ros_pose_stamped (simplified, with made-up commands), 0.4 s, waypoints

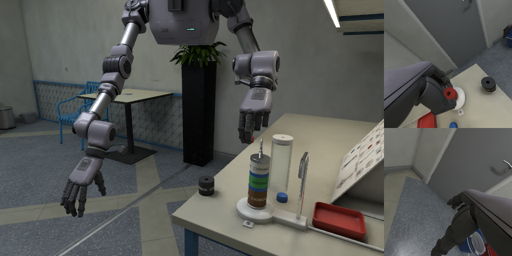R 617 -82 786, 0 0 -100, 100 0 0, 96, tips 15 -12 123, 26 105 124, 5 106 125, -16 106 122, -40 102 103. L 479 369 1007, 0 0 -100, -99 12 0, 24, tips 15 -26 124, 22 -65 125, 5 -65 126, -12 -43 55, -28 -40 51. Base. Camera 1162 443 1226, -91 -32 -28, -33 94 0
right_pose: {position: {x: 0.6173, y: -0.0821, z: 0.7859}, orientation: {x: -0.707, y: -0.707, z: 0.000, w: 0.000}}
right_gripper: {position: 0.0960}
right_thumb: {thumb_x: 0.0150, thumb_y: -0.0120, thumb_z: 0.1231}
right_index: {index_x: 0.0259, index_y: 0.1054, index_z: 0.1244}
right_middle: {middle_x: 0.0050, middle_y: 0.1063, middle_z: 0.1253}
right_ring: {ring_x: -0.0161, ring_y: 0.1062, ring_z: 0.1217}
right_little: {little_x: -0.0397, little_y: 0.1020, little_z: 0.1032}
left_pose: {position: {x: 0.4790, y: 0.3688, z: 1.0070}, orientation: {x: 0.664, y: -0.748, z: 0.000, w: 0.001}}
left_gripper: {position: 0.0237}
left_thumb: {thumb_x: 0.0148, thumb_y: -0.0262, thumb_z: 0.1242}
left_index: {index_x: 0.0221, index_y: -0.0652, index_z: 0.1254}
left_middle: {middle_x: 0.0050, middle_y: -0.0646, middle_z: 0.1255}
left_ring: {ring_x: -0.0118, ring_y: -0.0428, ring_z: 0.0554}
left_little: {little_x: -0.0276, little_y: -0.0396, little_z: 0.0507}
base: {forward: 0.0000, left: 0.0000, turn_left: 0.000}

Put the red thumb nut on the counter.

right_pose: {position: {x: 0.6175, y: -0.0821, z: 0.7860}, orientation: {x: -0.707, y: -0.707, z: 0.000, w: 0.000}}
left_pose: {position: {x: 0.4361, y: 0.3454, z: 0.8934}, orientation: {x: 0.703, y: -0.712, z: 0.001, w: 0.001}}
left_gripper: {position: 0.0089}
left_thumb: {thumb_x: 0.0162, thumb_y: -0.0431, thumb_z: 0.1191}
left_index: {index_x: 0.0211, index_y: -0.0556, index_z: 0.1225}
left_middle: {middle_x: 0.0050, middle_y: -0.0553, middle_z: 0.1219}
left_ring: {ring_x: -0.0116, ring_y: -0.0421, ring_z: 0.0560}
left_little: {little_x: -0.0274, little_y: -0.0397, little_z: 0.0507}
